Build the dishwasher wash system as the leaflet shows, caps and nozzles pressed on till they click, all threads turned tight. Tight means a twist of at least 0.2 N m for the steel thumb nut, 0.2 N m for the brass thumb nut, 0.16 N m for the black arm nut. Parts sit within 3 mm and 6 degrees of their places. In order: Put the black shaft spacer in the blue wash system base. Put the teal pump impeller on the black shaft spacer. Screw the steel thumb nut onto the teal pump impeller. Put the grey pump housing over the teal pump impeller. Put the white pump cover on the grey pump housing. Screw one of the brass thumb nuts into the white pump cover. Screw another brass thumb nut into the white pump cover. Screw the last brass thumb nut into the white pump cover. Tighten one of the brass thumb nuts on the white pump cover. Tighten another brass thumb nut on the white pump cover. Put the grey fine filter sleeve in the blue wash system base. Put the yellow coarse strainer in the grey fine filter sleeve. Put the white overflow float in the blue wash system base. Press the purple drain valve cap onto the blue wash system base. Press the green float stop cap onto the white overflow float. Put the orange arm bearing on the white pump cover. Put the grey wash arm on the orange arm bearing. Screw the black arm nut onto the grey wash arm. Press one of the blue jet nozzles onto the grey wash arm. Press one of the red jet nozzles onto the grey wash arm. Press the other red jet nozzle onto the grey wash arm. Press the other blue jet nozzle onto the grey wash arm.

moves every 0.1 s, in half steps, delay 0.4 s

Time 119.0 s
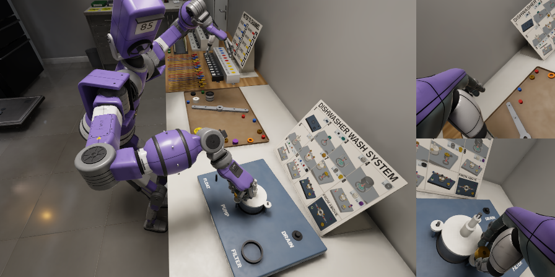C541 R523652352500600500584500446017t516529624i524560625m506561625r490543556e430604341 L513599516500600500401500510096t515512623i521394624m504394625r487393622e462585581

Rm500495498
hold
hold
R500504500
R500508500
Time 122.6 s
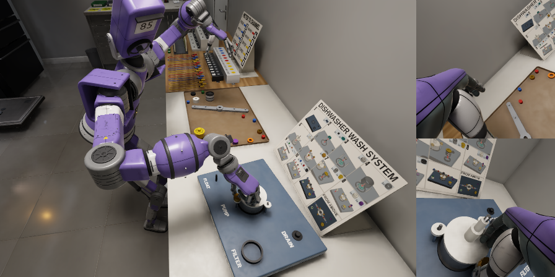C541 R529656352500600500584500446041t515514625i524571625m507571626r490540566e436605342 L513599516500600500401500510096t515512623i521394624m504394625r487393622e462585581

R487502472t493507499
R479502476t490508499
R472502483t488503499
R468504493t485496500
R472506507t488489501
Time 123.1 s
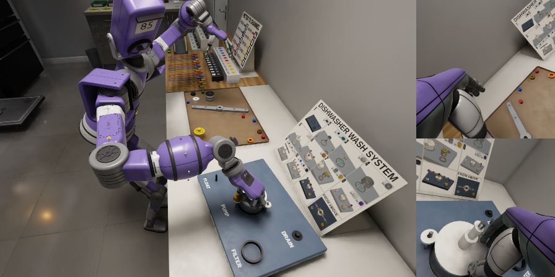C541 R531656348500600501584500446033t526523624i524571625m507571626r490540566e436605343 L513599517500600500401500510096t515512623i521394624m504394625r487393622e462585581

R478506518t492484502
R491504525t498484503
R500500524t502489502
R502500515t504494501
Rt505499501
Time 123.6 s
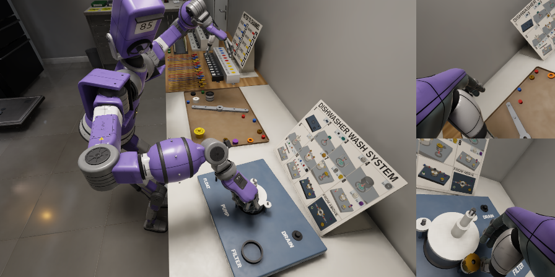C541 R525656347500600500584500445029t508526622i524571625m507571626r490540566e431605341 L512599516500600500401500510096t515512623i521394624m504394625r487393622e462585581

Rt505505500
Rt504506500
R501500501t503506500
R509500505t503506500
R518500510t503506499
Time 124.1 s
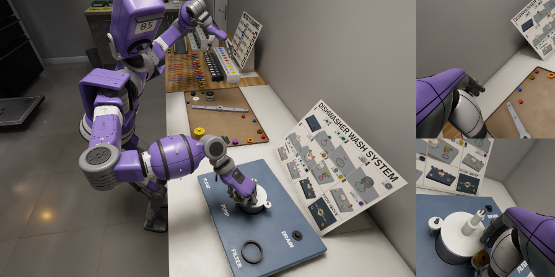C541 R525656350500600500584500446040t511516625i524571625m507571626r490540566e432605341 L513599516500600500401500510096t515512623i521394624m504394625r487393622e462585581

R524500506t503507499
R527500497t503509499
R522500487t501510499
R516500479t499510499m500501500
R507502474t497507499
R497502473t496503499
